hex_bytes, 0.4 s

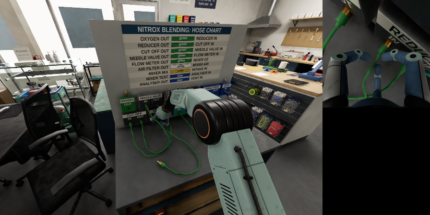R -22 499 629, -34 88 32, 87 16 47, 27, tips 0 -22 133, 19 11 131, -16 14 132. Base. Head -17 32. Camera 562, 0 52 85, 100 0 0

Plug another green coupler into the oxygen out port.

7A0807736800800800BE78008097EF81180780B80E7EA804800800800800800
